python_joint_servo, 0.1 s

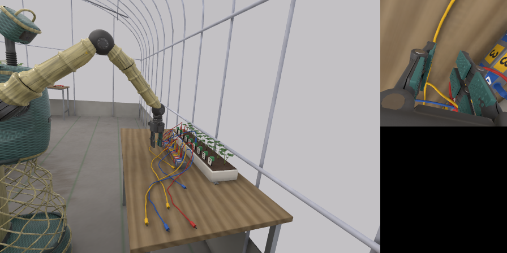R joints 132 3 13 93 -17 -41 98, 808 -136 69, 0 0 -100, 98 19 0, 35. Torso joints 565. Base. Camera 486 -1358 498, 40 89 -23, 92 -39 10
arm.servo_j([2.309, 0.053, 0.220, 1.622, -0.296, -0.724, 1.718])
arm.gripper.move(0.035)
torso.move(0.565)
base.move(0.000, 0.000, 0.000)

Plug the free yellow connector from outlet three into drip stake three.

arm.servo_j([2.302, 0.063, 0.211, 1.644, -0.306, -0.697, 1.703])
arm.gripper.move(0.030)
